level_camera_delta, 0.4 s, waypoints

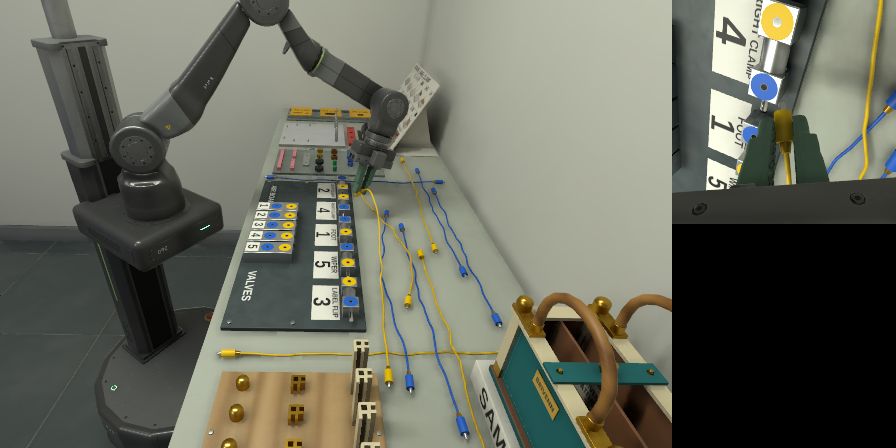R 82 478 948, -27 95 -17, 89 31 33, 13. Camera 570, 2 53 85, 100 -4 0

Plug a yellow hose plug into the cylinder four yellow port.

R473495542450485460488
